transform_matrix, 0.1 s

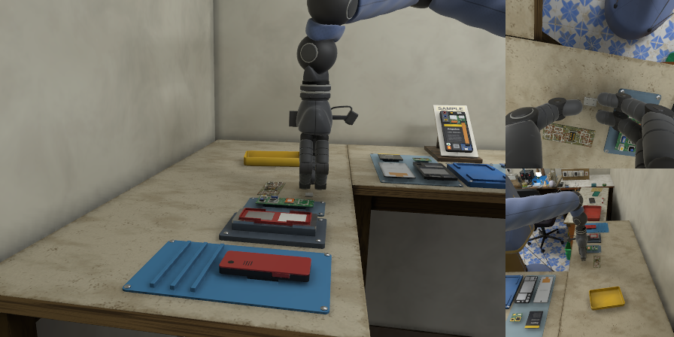R 640 -291 22, 0 0 -100, -13 99 0, 21, tips 0 -23 158, 15 21 160, -15 21 160. Camera 573 552 251, 22 -95 -23, -97 -22 1
matrix: -0.992 -0.128 0.003 0.640 -0.128 0.992 -0.004 -0.291 -0.003 -0.004 -1.000 0.022; gripper: 0.021; thumb: 0.000 -0.023 0.158; index: 0.015 0.021 0.160; middle: -0.015 0.021 0.160

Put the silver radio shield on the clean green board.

matrix: -0.992 -0.128 -0.003 0.637 -0.128 0.992 -0.001 -0.291 0.003 -0.001 -1.000 0.013
